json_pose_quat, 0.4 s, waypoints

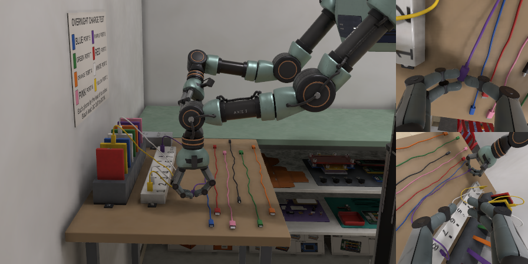R 588 -96 1045, 5 72 -69, 58 55 60, 19, tips 0 -19 146, 12 18 147, -12 18 147. L 571 185 888, 0 0 -100, -99 -16 0, 5, tips 0 13 129, 12 -12 131, -12 -7 130. Base. Camera 527 1320 1398, 3 -96 -27, -100 -3 1
{"right": {"position": [0.588, -0.096, 1.045], "rotation": [0.099, -0.289, -0.873, -0.379], "gripper": 0.019, "thumb": [0.000, -0.019, 0.146], "index": [0.012, 0.018, 0.147], "middle": [-0.012, 0.018, 0.147]}, "left": {"position": [0.571, 0.185, 0.888], "rotation": [0.002, 0.761, -0.649, -0.001], "gripper": 0.005, "thumb": [0.000, 0.013, 0.129], "index": [0.012, -0.012, 0.131], "middle": [-0.012, -0.007, 0.130]}, "base": [0.000, 0.000, 0.000]}

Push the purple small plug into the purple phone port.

{"right": {"position": [0.616, -0.060, 1.040], "rotation": [0.098, -0.289, -0.873, -0.379], "gripper": 0.020}, "left": {"position": [0.580, 0.079, 0.961], "rotation": [0.177, 0.787, -0.582, 0.100], "gripper": 0.000, "thumb": [0.000, 0.004, 0.124], "index": [0.012, -0.001, 0.126], "middle": [-0.012, -0.005, 0.128]}}
